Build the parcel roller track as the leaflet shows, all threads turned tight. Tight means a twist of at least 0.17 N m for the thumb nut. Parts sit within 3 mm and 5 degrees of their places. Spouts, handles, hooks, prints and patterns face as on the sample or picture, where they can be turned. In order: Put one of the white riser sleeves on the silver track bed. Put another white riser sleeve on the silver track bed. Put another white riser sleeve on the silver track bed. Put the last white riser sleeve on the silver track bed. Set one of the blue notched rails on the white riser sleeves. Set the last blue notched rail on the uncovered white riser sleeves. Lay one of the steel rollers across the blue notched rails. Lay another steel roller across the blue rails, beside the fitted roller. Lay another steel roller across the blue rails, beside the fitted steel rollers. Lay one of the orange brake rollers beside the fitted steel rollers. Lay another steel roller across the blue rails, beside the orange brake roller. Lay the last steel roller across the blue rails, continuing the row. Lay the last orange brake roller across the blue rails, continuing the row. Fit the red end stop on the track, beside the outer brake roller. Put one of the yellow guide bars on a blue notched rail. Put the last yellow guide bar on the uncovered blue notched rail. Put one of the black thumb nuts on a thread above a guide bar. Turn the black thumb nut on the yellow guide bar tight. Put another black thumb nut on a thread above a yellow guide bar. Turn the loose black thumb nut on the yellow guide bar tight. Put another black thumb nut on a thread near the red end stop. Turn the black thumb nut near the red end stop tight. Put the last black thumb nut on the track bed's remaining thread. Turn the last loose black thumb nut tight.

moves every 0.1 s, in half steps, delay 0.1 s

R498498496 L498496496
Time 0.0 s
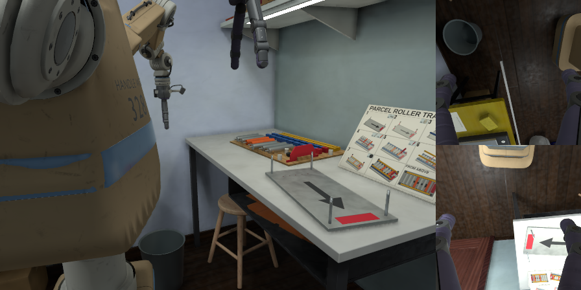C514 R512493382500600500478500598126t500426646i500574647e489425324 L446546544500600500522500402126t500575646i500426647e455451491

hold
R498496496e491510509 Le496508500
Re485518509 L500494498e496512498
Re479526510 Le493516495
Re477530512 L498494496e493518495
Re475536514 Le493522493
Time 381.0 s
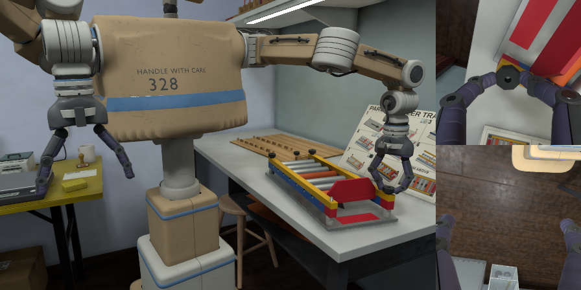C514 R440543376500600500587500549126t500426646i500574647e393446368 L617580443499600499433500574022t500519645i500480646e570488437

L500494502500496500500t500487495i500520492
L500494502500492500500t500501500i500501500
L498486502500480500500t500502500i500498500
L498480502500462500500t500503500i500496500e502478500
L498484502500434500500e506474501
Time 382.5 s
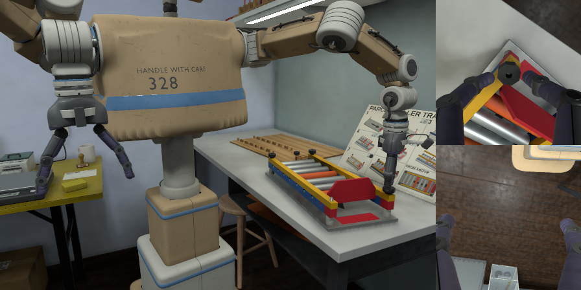C514 R440543376500600500587500549126t500426646i500574647e393446368 L617577444501600500450500414034t500525646i500475647e572474439

L498496500500392500500e500500500
L498496500500394500500
L498498502500394500500e500502500
L498498502500392500500e502506500
L498498502500396500500e502506500
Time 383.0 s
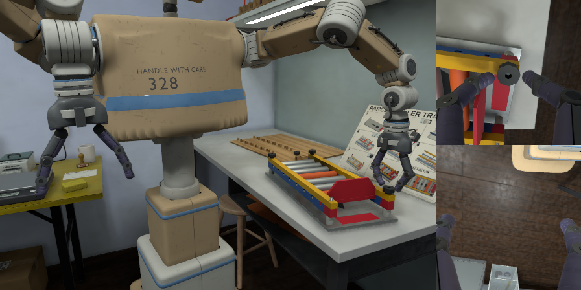C514 R440543376500600500587500549126t500426646i500574647e393446368 L617577443501600501547500412034t500525646i500475647e573472440

L498496502500392500500e504502502
L498498502498392500500e502502502
L500498502498394500500e504506502
L498498502500394500500e504504502
L498496500500394500500e504500504
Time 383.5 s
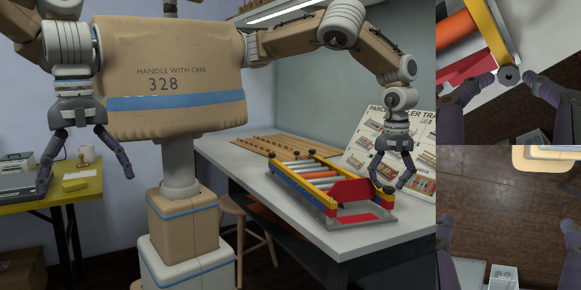C514 R440543376500600500587500549126t500426646i500574647e393446368 L617577444500600501600500492034t500525646i500475647e573473440

L498498502500390500500e504502504
L498496502500392500500e504500504
L500496502500392500500e504504502
L498498502500392500500
L498498502498400500500
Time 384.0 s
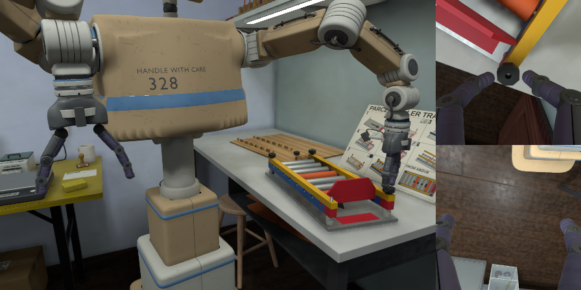C514 R440543376500600500587500549126t500426646i500574647e393446368 L617577443499600501561500579034t500525646i500475647e574473440

L498506502498420500500
L498514502500446500500t500495500i500505500
L498510502500470500500
L498502502500482500500t500495500i500505500
L498498502500496500500t500495500i500500499
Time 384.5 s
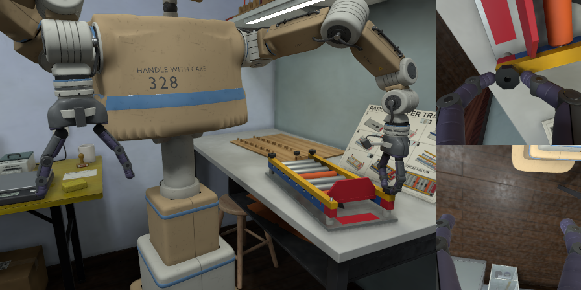C514 R440543376500600500587500549126t500426646i500574647e393446368 L617579443499600500502500600028t500522646i500478647e576471443

L498498502500514500500t500492497i500514495
L500498502500550500500t500483493i500528488e489526487
L500498500500586500500t500476488i500538481
L498496500500602500500
L498496502500602500500t500476488
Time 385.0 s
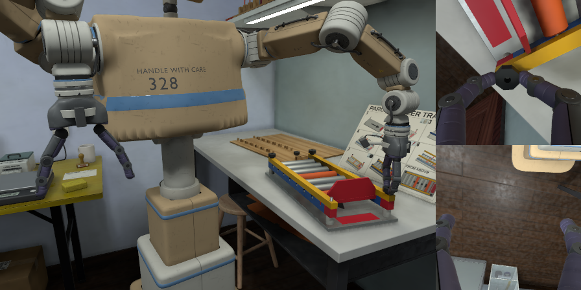C514 R440543376500600500587500549126t500426646i500574647e393446368 L617580443499600500534500594023t500519645i500480646e575475440

L498496502500604500500
L498496502500604500500
L498496502500604500500
L496496502500604498500
L496496502500604498500
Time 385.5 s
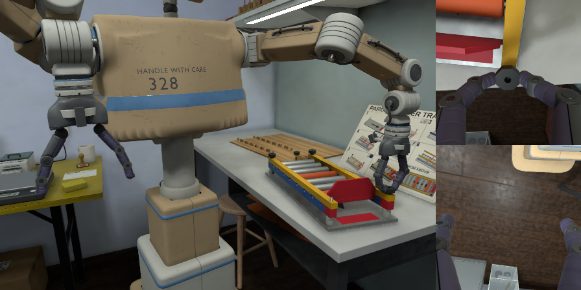C514 R440543376500600500587500549126t500426646i500574647e393446368 L617580443499600501597500524022t500519645i500480646e571481438

L498496502500604500500
L498496502500606500500
L498496504500604500500e494514499
L498496504500606500500e502496502
L498496504500606500500
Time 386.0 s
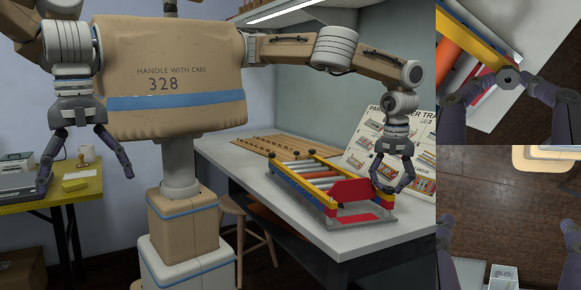C514 R440543376500600500587500549126t500426646i500574647e393446368 L617580443501600501575500434022t500519645i500480646e568487436

L498496504500602500500e498500500
L498496504500606500500e498500500
L498494504500604500500e504496502
L498496504500606500500
L498496504500606500500e504506502
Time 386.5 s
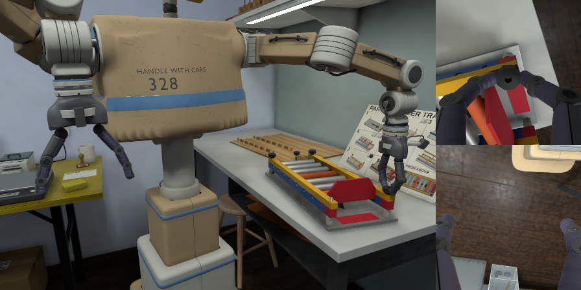C514 R440543376500600500587500549126t500426646i500574647e393446368 L617580443501600500487500401022t500520645i500481646e568487436

L498494504500608500500e502502502
L498494504500604500500e502500502
L498496504500606500500e506498503
L500496504500608500500e509494505
L500496502498606500500e507490505
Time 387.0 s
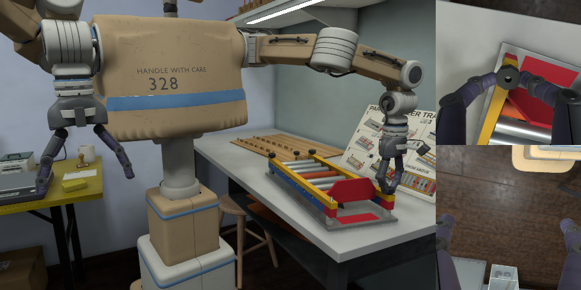C514 R440543376500600500587500549126t500426646i500574647e393446368 L616580443501600499411500455023t500520645i500480646e569487436

L500496502498606500500e509494505
L498496502500600500500e506494503
L497496494498566500500
L495496490498528500500
hold
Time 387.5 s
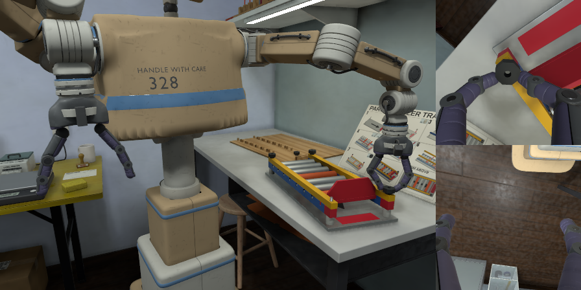C514 R440543376500600500587500549126t500426646i500574647e393446368 L617580445500600499407500536021t500519645i500481646e570486437

hold
L495496488498500500500t500482493i500527488
L495496488498496500500t500494498i500510497
Lt500501500i500499500
L493496491498500500500t500503500i500497500
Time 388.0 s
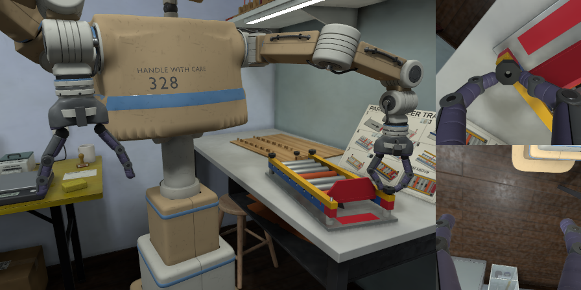C514 R440543376500600500587500549126t500426646i500574647e393446368 L617580445500600500406500535023t500520645i500481646e570486437

Li500497500
hold
L498494502
L497484506500494500500
L493472511500488500500i500499500
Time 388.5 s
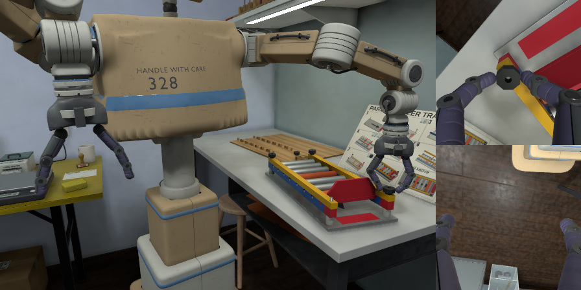C514 R440543376500600500587500549126t500426646i500574647e393446368 L617579443500600499407500536029t500523645i500477646e570486437

L489456515500482500500e496456496
L487446515502478500500t500504500i500496500e494440499
L487450513502480500500e490454497
L491462511502484500500
L495480509t500502500
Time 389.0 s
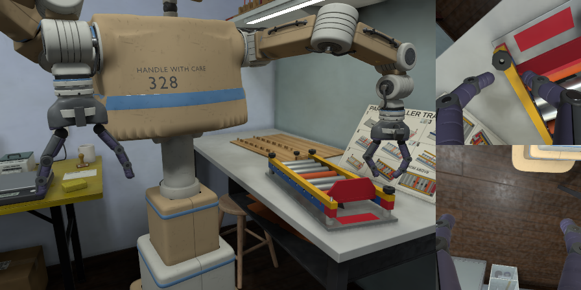C514 R440543376500600500587500549126t500426646i500574647e393446368 L614569446501600499402501520035t500526645i500474646e567475436

Lt500501501
L500498502500500502500
hold
L498498502
hold
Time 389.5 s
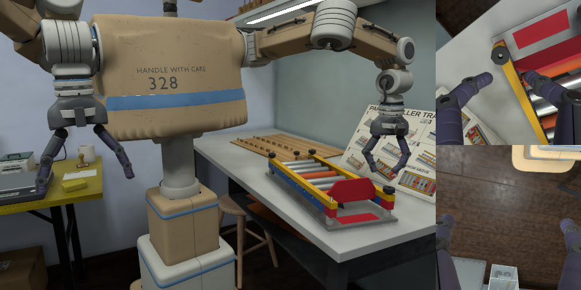C514 R440543376500600500587500549126t500426646i500574647e393446368 L614567447500600500401500517038t500528646i500473646e567474436

B497503507
B491509518
B484515531
B478521543
B472526554
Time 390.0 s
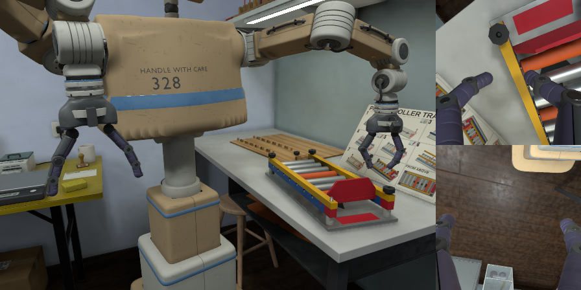C514 R445543379500600500584500554126t500426646i500574647e400445370 L616566459500600500401500512038t500528646i500473646e570474446

B467531564
B464533569
B461535575
B461535575
B461535575
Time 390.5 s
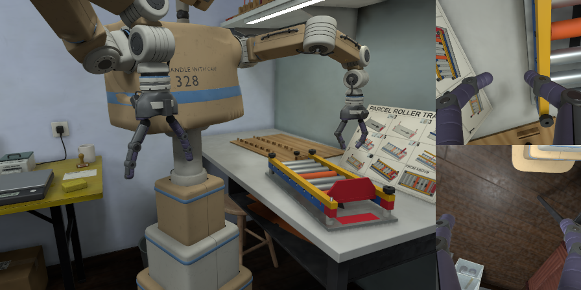C514 R472543401500600500569500572126t500426646i500574647e429446380 L618567519500600500401500488038t500528646i500473646e576473495

B462534573
B465532568
B469529560
B473525552
B480519540
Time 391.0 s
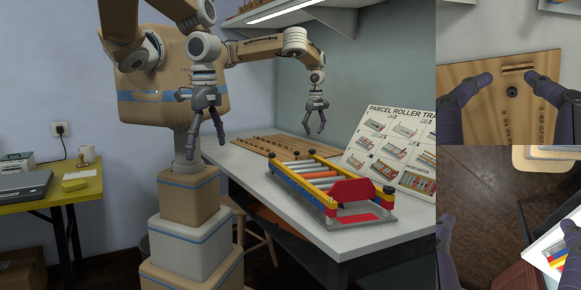C514 R493543431500600500548500588126t500426646i500574647e458446399 L604567583500600500407500463038t500528646i500473646e570473548

B486514528
B493507514
hold
hold
hold
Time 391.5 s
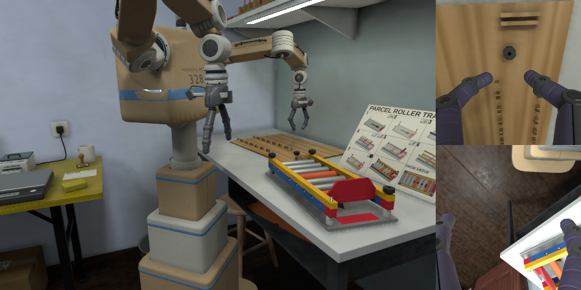C514 R499543442500600500540500592126t500426646i500574647e466446407 L595567603500600500411500454038t500528646i500473646e565474566

hold
L496498504
L496506502
L496518502
L496530502
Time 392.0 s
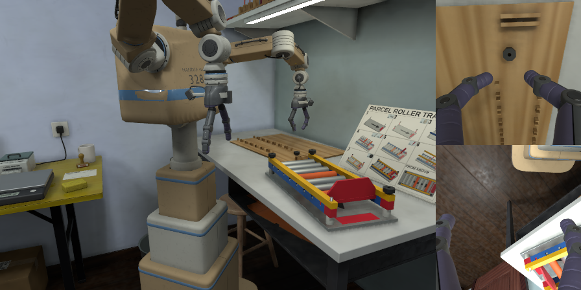C514 R498543441500600500540500592126t500426646i500574647e466446407 L595567603500600500411500454038t500528646i500473646e565474566

L494542505
L493548507500498500500
L494544505
L494532505
L496520502
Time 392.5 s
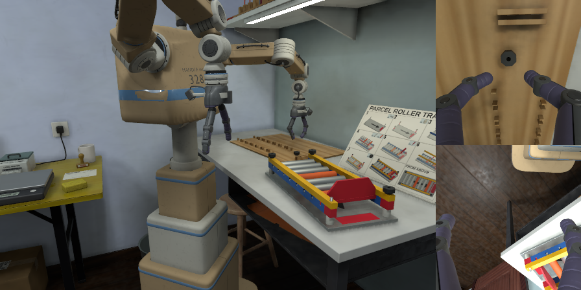C514 R498543441500600500540500591126t500426646i500574647e466446407 L595579604499600500411499454038t500528646i500473646e566482567

R498498500 L496510502
hold
L498498500
L498498500
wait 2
L498506500
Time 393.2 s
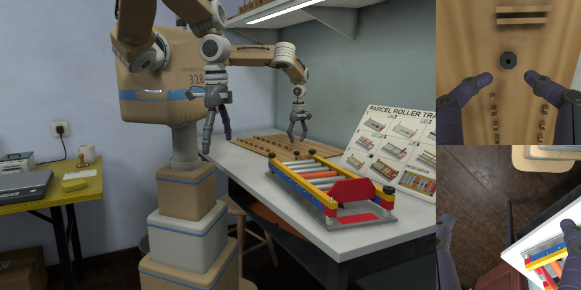C514 R499543441500600500540500591126t500426646i500574647e466446407 L594582604500600500411500454038t500528646i500473646e566485568

L498518500
L498534500
L498546500
L498546500
L498540500500500498500
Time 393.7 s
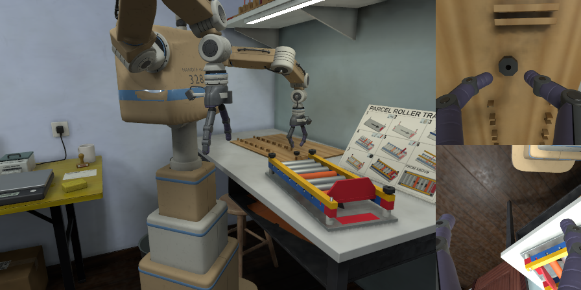C514 R499543441500600500540500591126t500426646i500574647e466446407 L594590604499600500411499454038t500528646i500473646e566490569

L498530502
L498522502t500494500i500505500
L498512500e501504506
L498506500t500494500
L498500500t500494500i500505500
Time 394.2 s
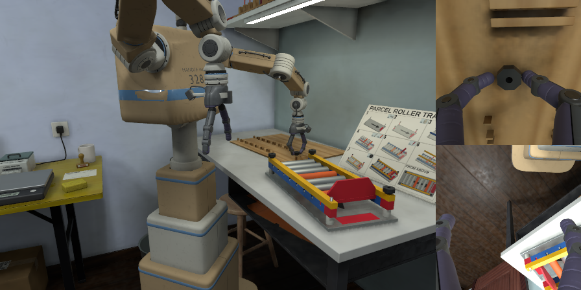C514 R499543441500600500540500591126t500426646i500574647e466446407 L594598604500600500411500454031t500523646i500476646e566495571

Lt500494500
Lt500498500i500501500
Lt500495498i500508498
Lt500491496i500514495
Lt500489496i500517494
Lt500490496
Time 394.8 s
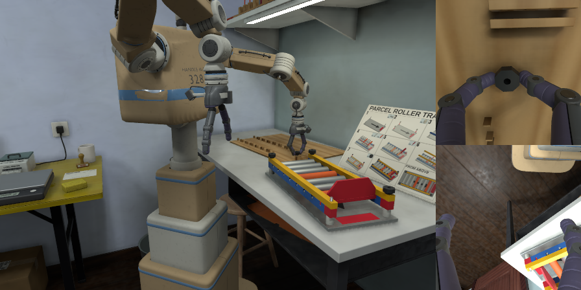C514 R499543441500600500540500591126t500426646i500574647e466446407 L595598604500600500411500454024t500519646i500479646e566495572

L498486500t500489496i500517494
L498470500
L498446500
L496426500
L494410501500492500500
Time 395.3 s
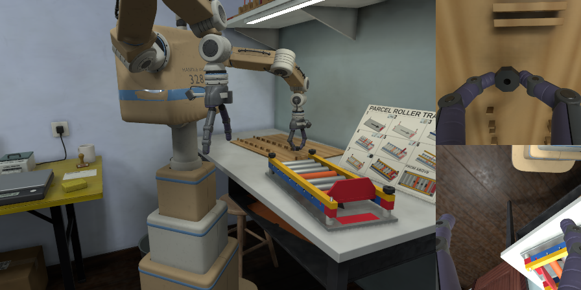C514 R499543441500600500540500591126t500426646i500574647e466446407 L595590604500600500411500454024t500519646i500479646e566491570

L494402499500480500500
L490414497500460502500e495428486
L484438495500442502500
L482456496500432502500
L482472498500430500500
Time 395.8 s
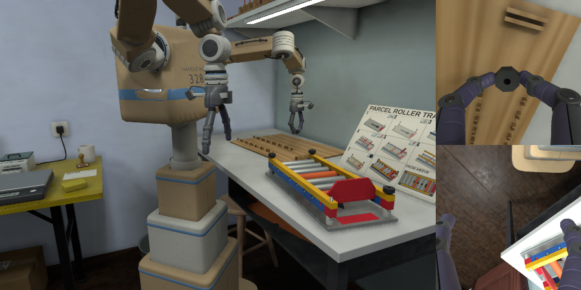C514 R498543441500600500540500591126t500426646i500574647e466445407 L592570603500600500432501427024t500519646i500479646e565475565

L482486496498432500500
L484492495498432500500
L484496497500434502500
L482498496500432502500
L481498494500432500500e494482497
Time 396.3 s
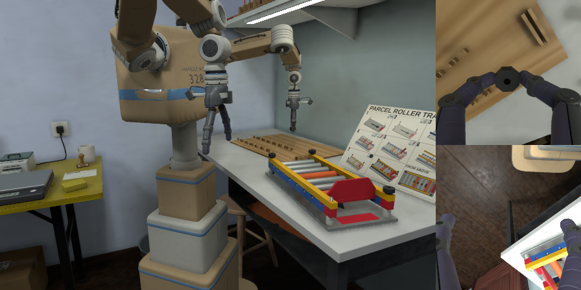C514 R499543441500600500540500591126t500426646i500574647e466446407 L588567602500600500490500401024t500519646i500479646e563469564

L484496495500432500500
L482496496500432500500
L482498498500434500500
L482498498500434500500
L484498495500432500500
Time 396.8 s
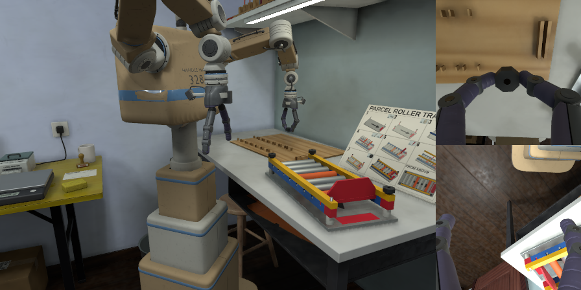C514 R499543441500600500540500591126t500426646i500574647e466446407 L583567601500600500551500414024t500519646i500479646e562465563

L484498495500432500500
L482498496500432500500e496486500
L482498496500432500500e496484500
L482498496500432500500
L482498496500432502500
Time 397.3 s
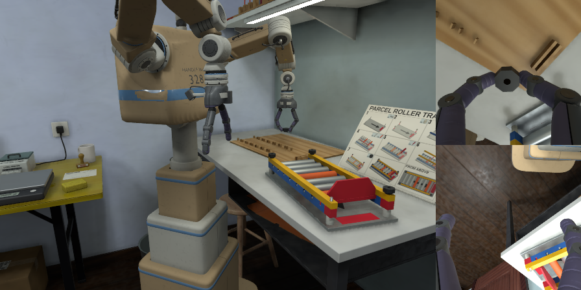C514 R499543441500600500540500591126t500426646i500574647e466446407 L579567599500600500592499461024t500519646i500479646e561461563

L484496495500432502500
L484496495500430500500
L482498496500430500500
L482498496500432500500
L482498498500432500500e496488502
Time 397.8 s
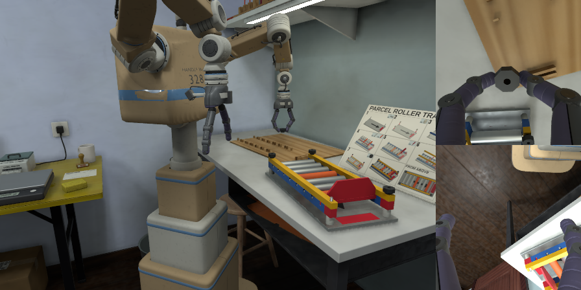C514 R499543441500600500540500591126t500426646i500574647e466446407 L575567597500600500597500524024t500519646i500479646e560459562

L482498498500432500500
L484498495500432500500
L484498495500432500500
L482498496500432500500
L482496496500432500500
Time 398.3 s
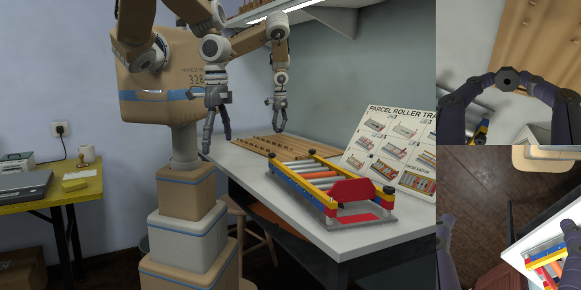C514 R499543441500600500540500591126t500426646i500574647e466446407 L571567596500600500563500577024t500519646i500479646e558457562

L484496497500432500500
L482498498500430502500e498490504
L482498496498432500500
L484498495500432500500
L484498495500432500500
